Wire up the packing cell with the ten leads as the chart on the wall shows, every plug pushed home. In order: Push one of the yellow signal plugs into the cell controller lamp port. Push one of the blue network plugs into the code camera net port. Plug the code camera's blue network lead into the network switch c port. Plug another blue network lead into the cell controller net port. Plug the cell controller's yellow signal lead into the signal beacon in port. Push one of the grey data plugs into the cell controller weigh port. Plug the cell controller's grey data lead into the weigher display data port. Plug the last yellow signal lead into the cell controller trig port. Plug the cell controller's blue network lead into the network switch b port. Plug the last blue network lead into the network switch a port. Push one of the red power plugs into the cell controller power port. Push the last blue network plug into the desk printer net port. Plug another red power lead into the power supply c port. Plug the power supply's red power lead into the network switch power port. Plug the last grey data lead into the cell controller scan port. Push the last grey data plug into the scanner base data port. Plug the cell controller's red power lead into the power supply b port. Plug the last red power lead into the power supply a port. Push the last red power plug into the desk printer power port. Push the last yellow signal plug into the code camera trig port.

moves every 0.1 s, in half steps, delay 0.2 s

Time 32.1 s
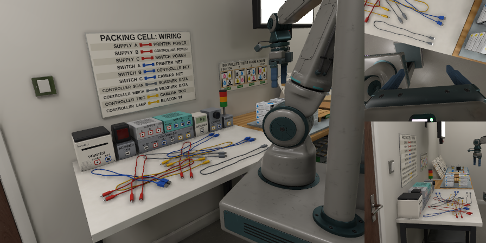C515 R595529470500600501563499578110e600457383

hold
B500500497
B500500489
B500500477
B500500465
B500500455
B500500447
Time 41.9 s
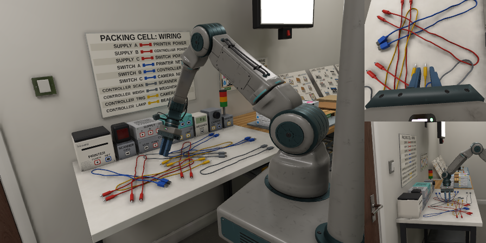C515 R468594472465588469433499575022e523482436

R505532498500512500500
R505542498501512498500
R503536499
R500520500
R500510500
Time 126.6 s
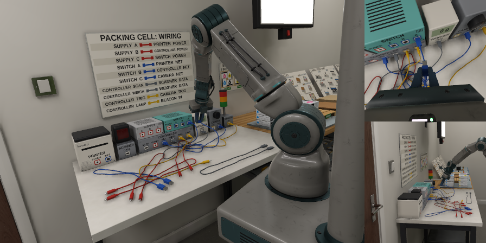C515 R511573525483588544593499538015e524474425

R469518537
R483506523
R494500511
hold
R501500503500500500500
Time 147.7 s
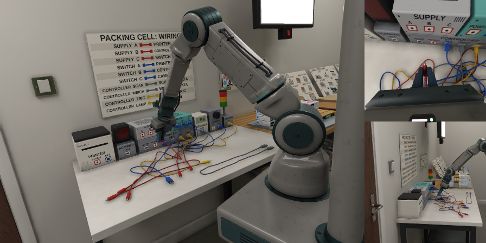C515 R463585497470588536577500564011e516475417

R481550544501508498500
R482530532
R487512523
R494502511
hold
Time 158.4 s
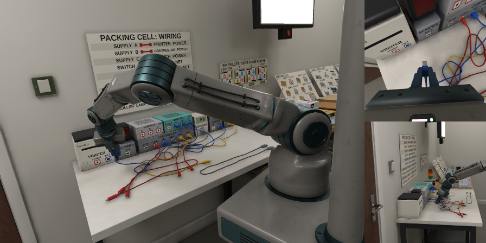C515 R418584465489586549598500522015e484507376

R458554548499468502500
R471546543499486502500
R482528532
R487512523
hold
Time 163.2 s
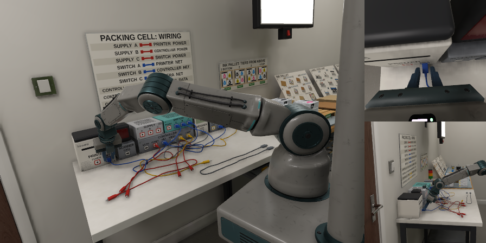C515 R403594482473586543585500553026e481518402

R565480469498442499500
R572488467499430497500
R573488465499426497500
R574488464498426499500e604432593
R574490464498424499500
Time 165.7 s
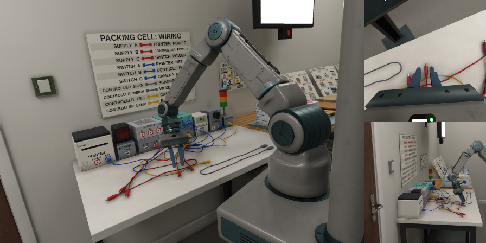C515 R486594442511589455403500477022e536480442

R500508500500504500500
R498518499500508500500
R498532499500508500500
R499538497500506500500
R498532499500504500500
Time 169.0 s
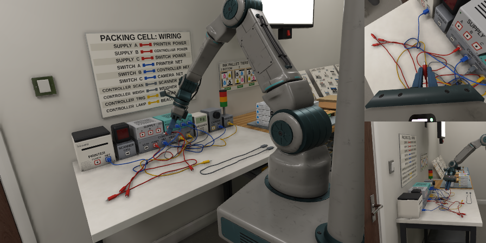C515 R476571483453588502504500600011e547465428

R484514565500580500500
R479520567501578498500
R476524570501570498500
R471526566503548499500
R471526560503524499500
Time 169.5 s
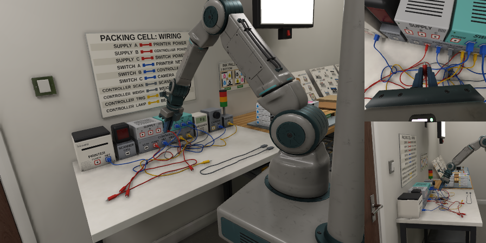C515 R472574500466588533571500571011e529469422

R477516545500508500500
R484506530500502500500
R492500514
hold
hold
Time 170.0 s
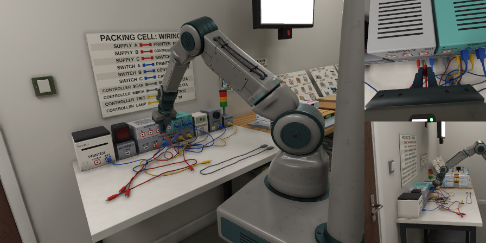C515 R465578514475588541585500552011e514481424

hold
R495500507
R489500513e487514506
R487502518e486516508
R487502518e489516511
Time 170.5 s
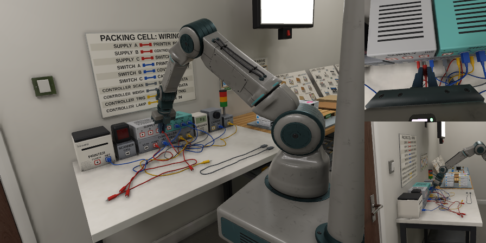C515 R464578515475588541585499552011e514481424

R492500516e494512511
R493500512e495510507
Re498506506
hold
hold
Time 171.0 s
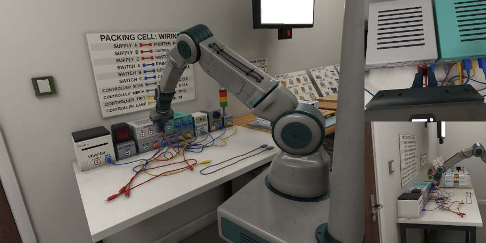C515 R461579519476588541585499552011e511485426

R493502512
R489502519503498503500
hold
R492502514
R494502511
hold
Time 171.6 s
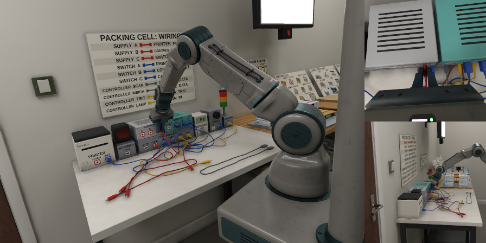C515 R461579520475588540585500553011e511486428

hold
R499500504502500501500
R503500497
R503500497500500500500
hold
R503500497
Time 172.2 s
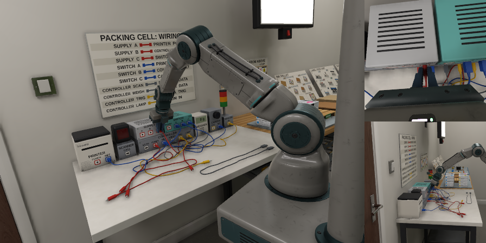C515 R461579520475588541585499553011e511485427

R501500496
hold
hold
R501500496500500500511
hold
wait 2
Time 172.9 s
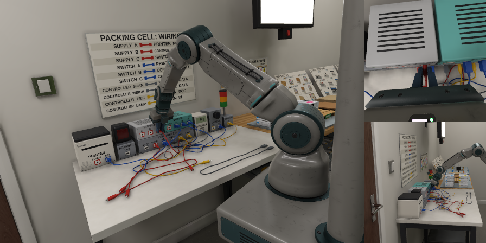C515 R461579520475588541585500553022e511485427

R502500501
hold
R502500501
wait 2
R504488495
R507474488
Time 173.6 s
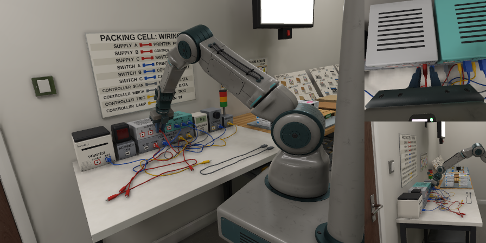C515 R461579520475588541585500553022e512485427

R514460475500492500500
R520458465498480499500
R527472457498460499500
R529492451500444500500
R530502447500432500500
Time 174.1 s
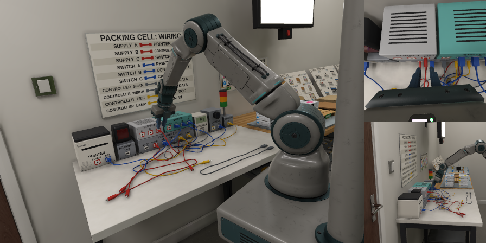C515 R465571514471588538579500562022e517478424

R530504443500426500500e582476531
R531506441500424500500
R529508440500422500500
R529512440498422499500
R531514441498424499500
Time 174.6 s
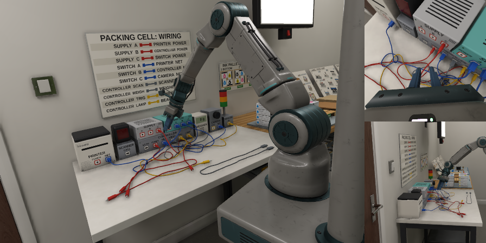C515 R473572499455588514526498597022e539470431

R531516441498424499500
R533516442498424499500
R533518442498424499500
R533520442498424499500
R532522444498424499500
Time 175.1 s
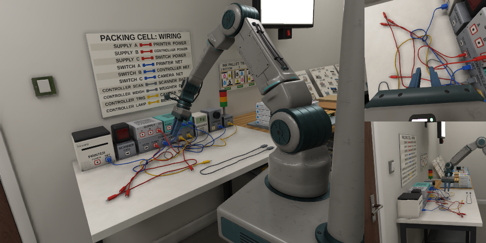C515 R481576483458589481457499590022e549471438

R530524443500424500500
R531526441500426500500
R531526439498426499500
R531528441498424499500e479512505
R530530443500426500500
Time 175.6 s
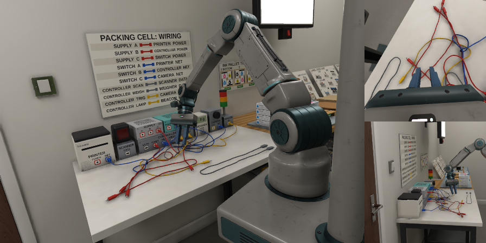C515 R490582467481589458409499541022e549474443

R529534447501432498500
R525538456501442498500
R517536472500462500500
R507528486500482500500
R504516495500494500500
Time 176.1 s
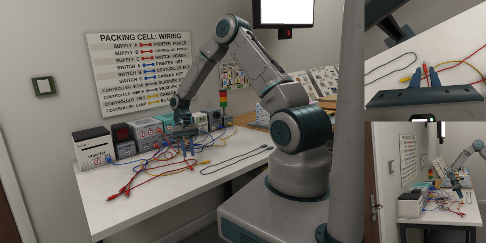C515 R497591454509589455402500480022e544477444

R500506500
hold
hold
R501508498500498500500
R501518496500494500500
R501532496500492500500
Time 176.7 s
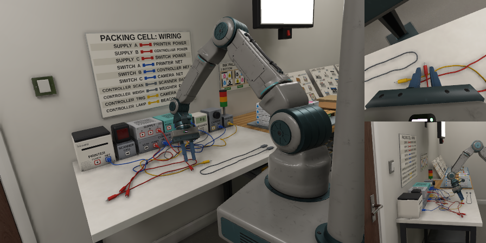C515 R498594453511589455403500476022e543479445

R499540497500494500500
R499532497500496500500
R500520500
R500510500
hold
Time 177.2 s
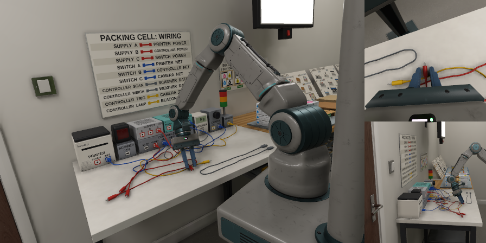C515 R498602452514589456404500470022e540484449

hold
R500504500500500500478
hold
hold
hold
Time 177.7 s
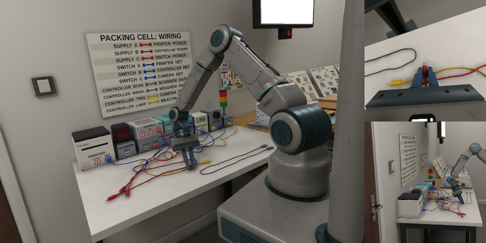C515 R498603452514589456405500470011e539484449

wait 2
R501490498
R500470500500502500500
R500440504500508500500
R498418512500516500500
R495414526500534500500
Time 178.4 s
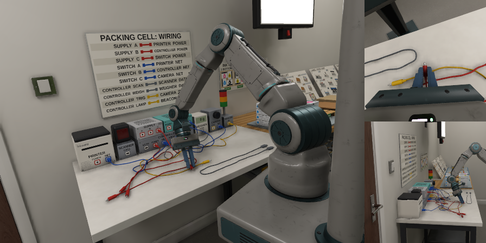C515 R498600452514589456404500471010e540483448

R492426540498554499500
R490444550498568499500
R488460555498574499500e522482487
R485470556499576502500
R485474558499576502500
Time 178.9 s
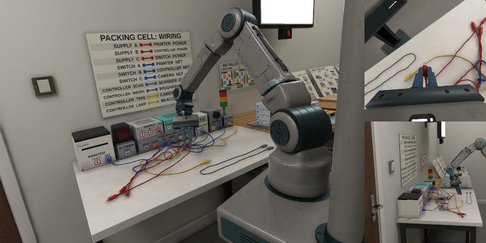C515 R496581460496589454400500509010e549473441

R489478558500578500500
R489480558500578500500
R488484555500576500500
R487488557502576501500
R485492556502578501500
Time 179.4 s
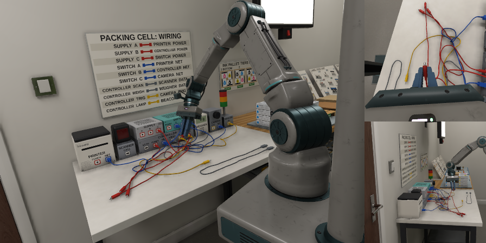C515 R493574476466588468431500572010e554469437

R487494557500578500500
R487496557500576500500
R487500557502576501500
R487502557502578501500
R487506557502578501500
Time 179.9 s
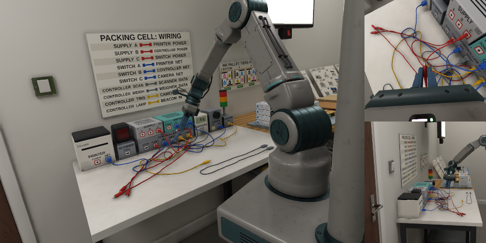C515 R489571491453588498496500600010e553466432

R487510557502578501500
R487514557500576500500
R481520561500572500500
R478524564502564501500
R472524562503542499500
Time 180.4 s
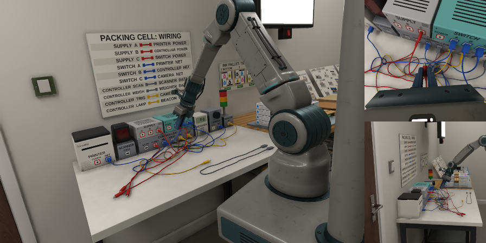C515 R486573506462587531563500578010e541467428

R471522555501520498500e435548514
R478514541e459536517
R486506525
R494500511502500501500
hold
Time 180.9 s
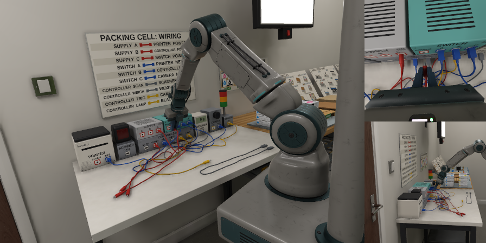C515 R479579521475587542585499553010e521478429

R498500499
hold
hold
hold
hold
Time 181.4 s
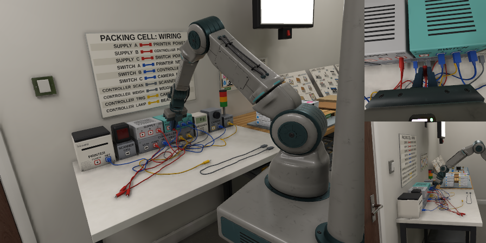C515 R478579523474587542585499553010e521479430

hold
R496500509
R492500516
R489502519498500499500
R489502517
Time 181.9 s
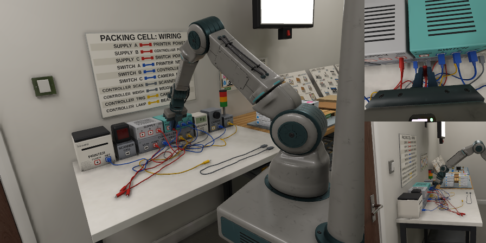C515 R477578523474587542585499553010e520480430

R492500516
R495500513
R496500509
hold
hold
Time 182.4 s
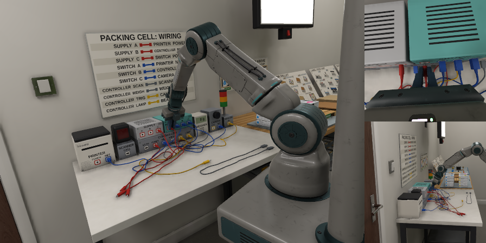C515 R475579527475588541585500553010e518483433

R495500509504500501500
R493500512
R492502516
R491502518503500503500
hold
hold
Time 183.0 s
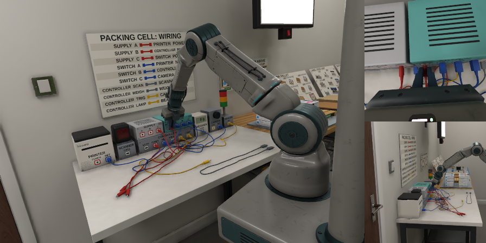C515 R475579528475588541585499553010e518484433

hold
R499500504503500499500
R503500499501500498500
R503500497
hold
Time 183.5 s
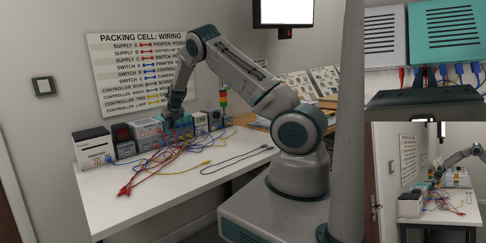C515 R474579529474587542585500553010e518484434

hold
R503500497500500500512
R501500496
hold
hold
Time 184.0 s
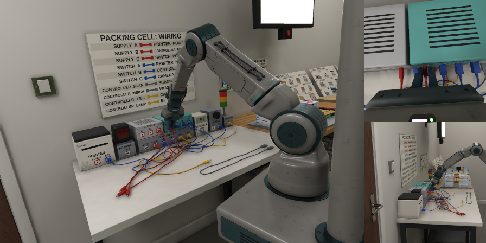C515 R474579529474587542585499553022e518484434

hold
hold
R504488495
R511474487
R526460478500506500500
R545458472498514499504
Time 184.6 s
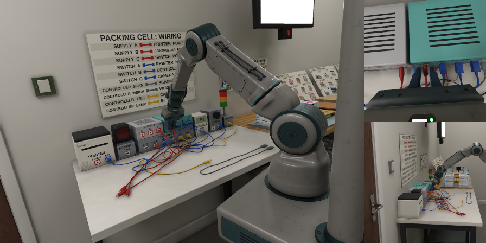C515 R475578528475587542585499553022e518483433

R570472468498526499500
R595492469500538500500
R609504471500544500500
R614506468500548500500
R614510468498548499500
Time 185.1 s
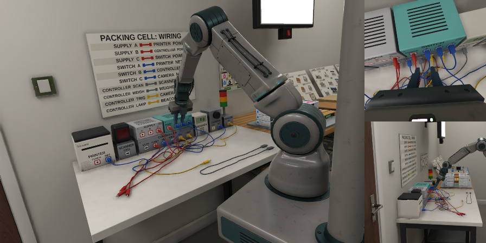C515 R490571521482587546593500537026e522473423

R614512468498548499500
R616514469498550499500
R616516469501550498500e477508476
R614518468501548498500e475512486
R614520468498548499500
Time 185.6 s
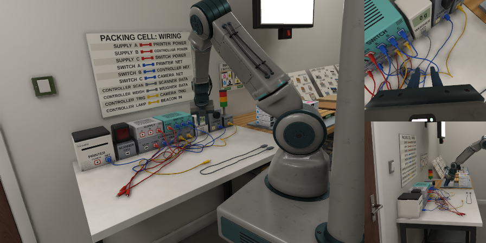C515 R521573513503588548600501493026e522469414

R616524469498548499500
R614526470498548499500
R612526469500548500500
R613528468501546498500
R613530468499546497500
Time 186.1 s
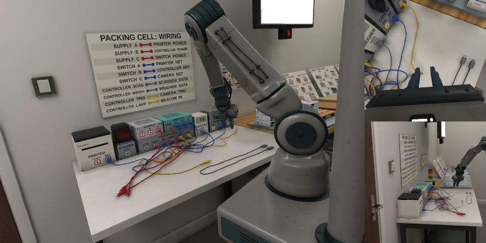C515 R551579504523588542587501451026e518472414

R609532471498546499500
R600538473500542500500
R586540477500536500500
R556536482500522500500
R527530491500512500500
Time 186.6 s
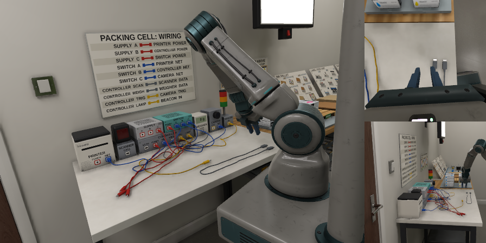C515 R581588497538588529559501419026e519478426

R508516496
hold
hold
hold
R496508499
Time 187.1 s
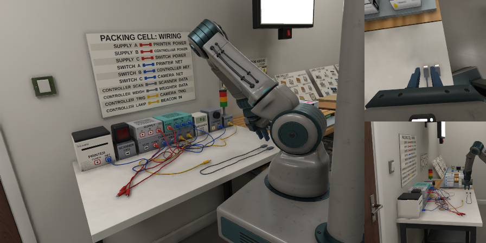C515 R588594494541588524550501413026e521482433

R493518495498498499500
R492532493
R491540495499498502500
R494534498499498502500
R498520499
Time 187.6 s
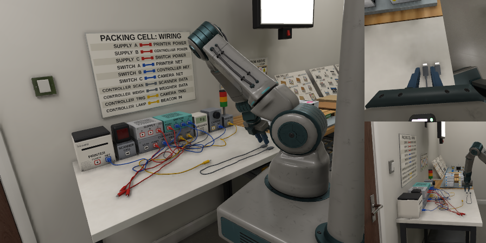C515 R587599493541588524550500414026e521483435

R498510499
hold
hold
R500504500500500500474
hold
R500504500
